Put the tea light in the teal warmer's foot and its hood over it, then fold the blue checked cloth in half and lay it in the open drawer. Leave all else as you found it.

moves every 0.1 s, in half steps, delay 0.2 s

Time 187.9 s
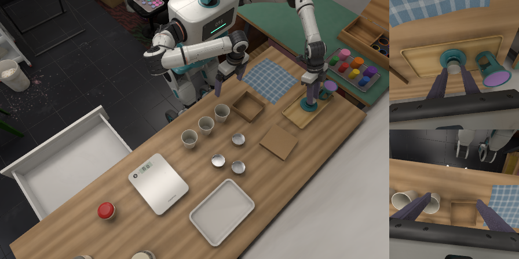C563 R544727419500600500576500565128e470671407 L648746413528591469574500567037e620676508

L500502500
L500504500
L500508500
L500510500
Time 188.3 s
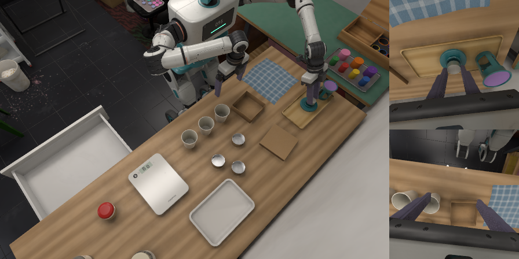C563 R544727419500600500576500565128e470671407 L648747413528591469574500567037e620676508

L500512500
L500512500
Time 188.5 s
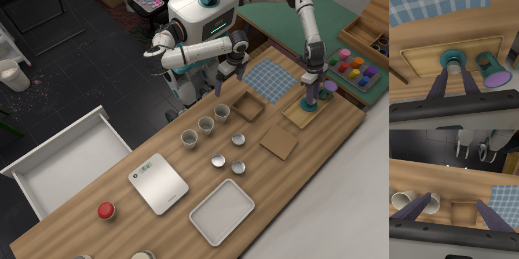C563 R544727419500600500576500565128e470671407 L648748413528591469574500567037e620677508

L500510500
hold
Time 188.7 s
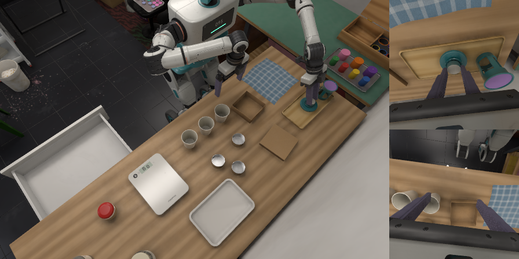C563 R544727419500600500576500565128e470671407 L648749413528591469574500567037e620677508

hold
hold
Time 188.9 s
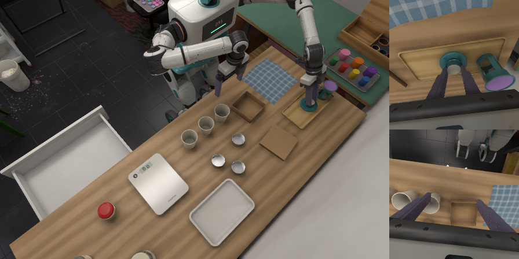C563 R544727419500600500576500565128e470671407 L648750413528591469574500567037e620677508

L500498500500500500513
hold
hold
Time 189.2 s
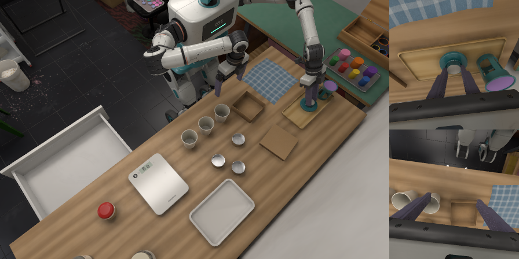C563 R544727419500600500576500565128e470671407 L648750413528591469574500567037e620677508

L500500500
L497488503500500500504
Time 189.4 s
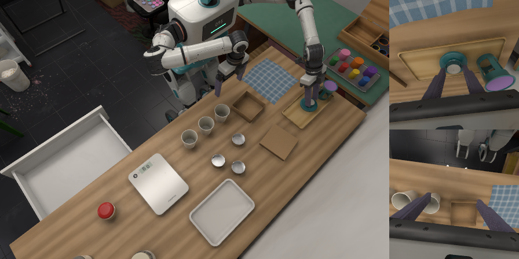C563 R544727419500600500576500565128e470671407 L648750413528591469574500567050e620677508

L494464508
L492438512500500500505
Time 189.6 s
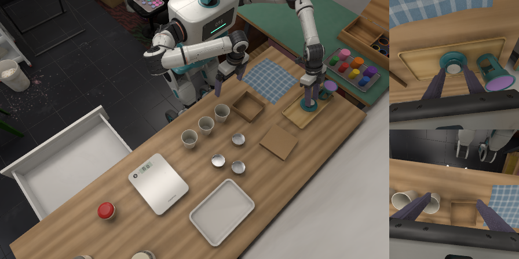C563 R544727419500600500576500565128e470671407 L648749414528591469574500567054e620677508

L492422518
L507426529501500501514
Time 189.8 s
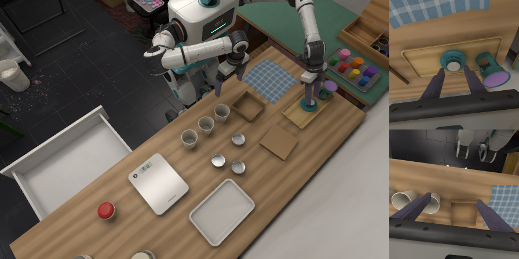C563 R544727419500600500576500565128e470671407 L647742415529591469574500567059e620674510

L538446538504500504500
L563474545507500507512e513500520
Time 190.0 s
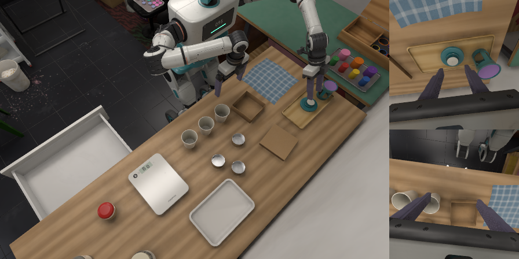C563 R543727419500600500576500565128e470671407 L647734418528591469574500567073e620670513

L574496546507500507500
L571504538507500505505
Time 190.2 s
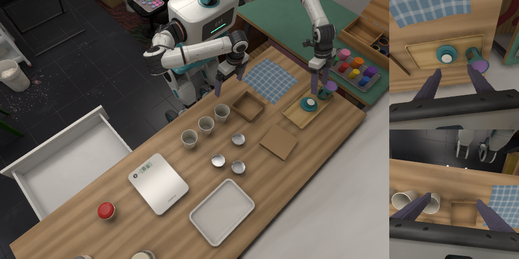C563 R544727419500600500576500565128e470671407 L654730423526592471574500567085e621670516

L555506531506500503500
L535504520
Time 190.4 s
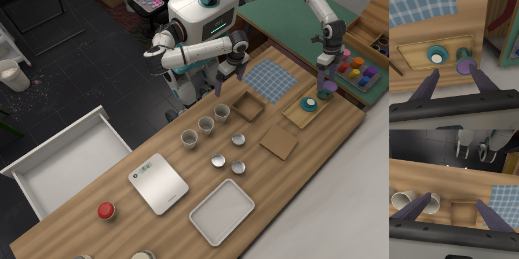C563 R544727419500600500576500565128e470671407 L664731428523594474575500567090e623672517

L517502509
hold
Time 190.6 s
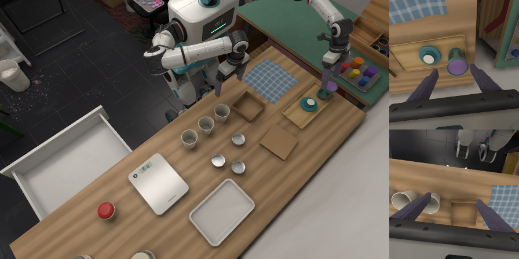C563 R544727419500600500576500565128e470671407 L667731430523594474575500567090e625674517

L499500499
hold
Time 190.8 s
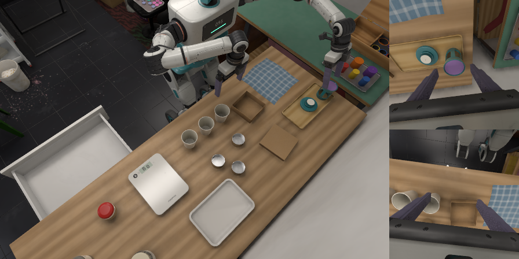C563 R544727419500600500576500565128e470671407 L667731430523594474575500567090e625674517

hold
L506520495501500501497
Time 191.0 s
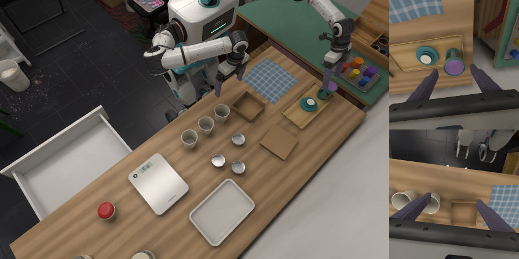C563 R543727419500600500576500565128e470671407 L667731430523594474574500567090e625674517

L512540489501500501494
L513548488
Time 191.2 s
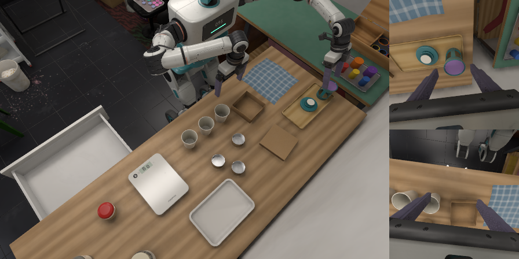C563 R543727419500600500576500565128e470671407 L667733429523594475575500567090e625675516

L512538489
L507522493
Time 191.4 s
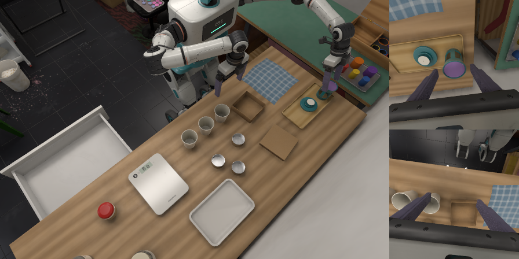C563 R544727419500600500576500565128e470671407 L669738428522594475574500567084e625678514

hold
hold
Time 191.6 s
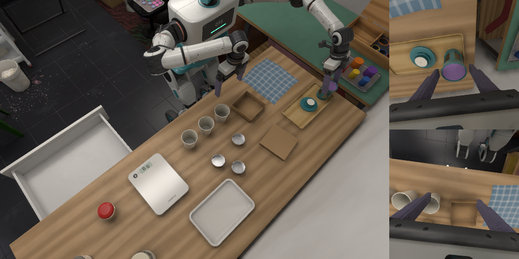C563 R544727419500600500576500565128e470671407 L670741427523594475575500567084e625680513

hold
hold
hold
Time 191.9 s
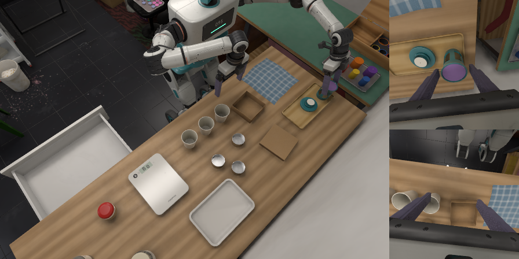C563 R544727419500600500576500565128e470671407 L670741427523594475574500567084e625680513

L500500500500500500480
hold
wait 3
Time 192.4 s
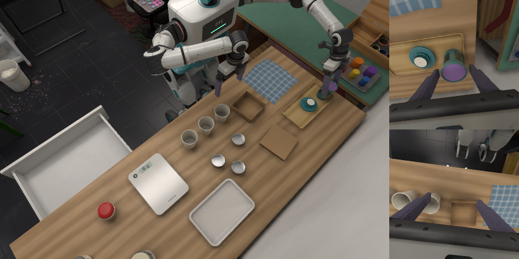C563 R544727419500600500576500565128e470671407 L670741427523594475574500567083e625680513

hold
hold
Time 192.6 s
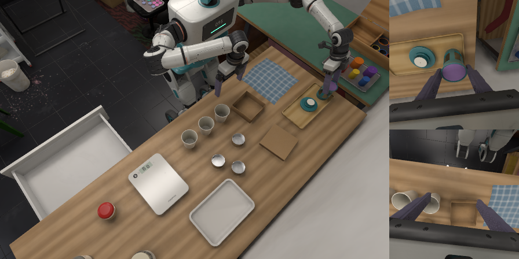C563 R544727419500600500576500565128e470671407 L670741427523594475574500567067e625680513

L500500500500500500495
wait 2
L500470500
L494442497
L471434480
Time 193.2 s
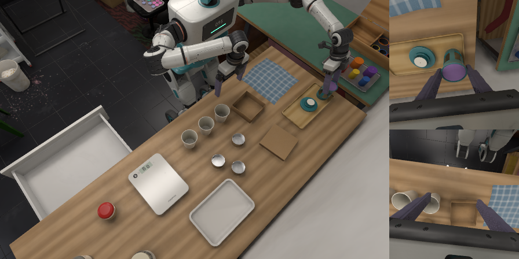C563 R544727419500600500576500565128e470671407 L670741427523594475574500567067e625679513

L448448464
L430470450
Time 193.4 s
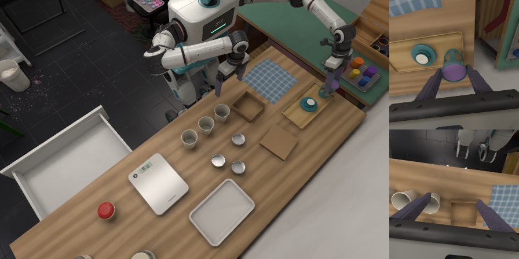C563 R544727419500600500576500565128e470671407 L669733427523594475574500567067e622677511

L424490447
L437508455
